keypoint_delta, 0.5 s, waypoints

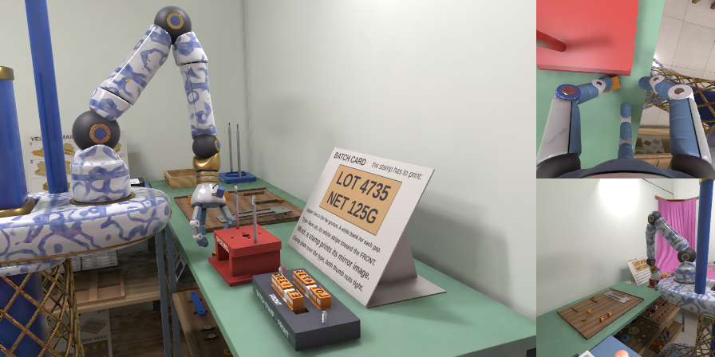R -165 373 1137, 2 94 -35, -100 3 1, 44, tips 0 -30 147, 26 15 146, -26 15 147. Base. Camera 422, -1 18 98, 100 3 0

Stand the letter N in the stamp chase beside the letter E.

R503522493501500499501499497i500500500m500500500 B500500500
